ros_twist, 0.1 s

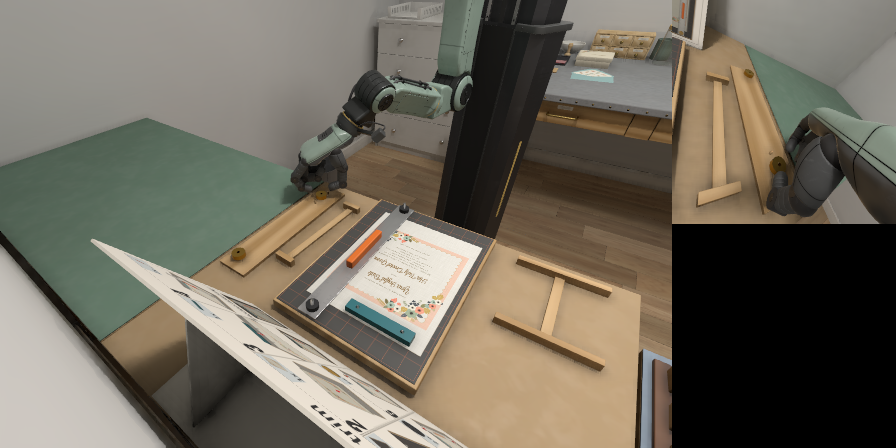R 507 90 27, 5 -1 -100, 96 -27 5, 22, tips 22 28 128, 22 85 131, 8 53 89, -13 48 80. Base. Camera 749 751 476, -31 -72 -62, -91 41 -4

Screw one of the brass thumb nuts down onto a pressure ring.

twist: {linear: {x: 0.001, y: 0.000, z: -0.055}, angular: {x: 0.00, y: 0.00, z: 0.00}}
gripper: {position: 0.023}
thumb: {thumb_x: 0.000, thumb_y: 0.000, thumb_z: 0.000}
index: {index_x: 0.000, index_y: 0.000, index_z: 0.000}
middle: {middle_x: 0.000, middle_y: 0.000, middle_z: 0.000}
ring: {ring_x: 0.000, ring_y: 0.000, ring_z: 0.000}
cmd_vel: {linear: {x: 0.000, y: 0.000}, angular: {z: 0.00}}
